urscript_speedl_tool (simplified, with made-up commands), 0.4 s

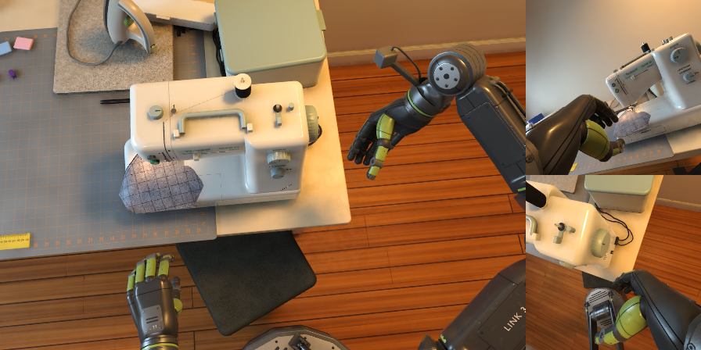R 185 757 240, -41 48 -77, -9 82 56, 87, tips 15 -4 124, 21 98 125, 4 98 125, -12 99 122, -28 98 106. L -163 841 55, -1 83 56, 28 54 -79, 31, tips 15 -24 124, 21 -70 126, 4 -71 126, -12 -71 122, -27 -73 109. Camera 1050, 1 96 28, 100 -1 0

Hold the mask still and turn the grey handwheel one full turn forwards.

right: speedl(in_tool([0.006, 0.033, -0.009, 0.18, 0.21, 0.26]), a=5)
right: rq_move(25)
right: set_thumb([0.000, 0.000, 0.000])
right: set_index([0.000, 0.000, 0.000])
right: set_middle([0.000, 0.000, 0.000])
right: set_ring([0.000, 0.000, 0.000])
right: set_little([0.000, 0.000, 0.000])
left: speedl(in_tool([0.009, -0.009, 0.051, 0.15, 0.11, 0.18]), a=5)
left: rq_move(167)
left: set_thumb([0.000, 0.000, 0.000])
left: set_index([0.000, 0.000, 0.000])
left: set_middle([0.000, 0.000, 0.000])
left: set_ring([0.000, 0.000, 0.000])
left: set_little([0.000, 0.000, 0.000])
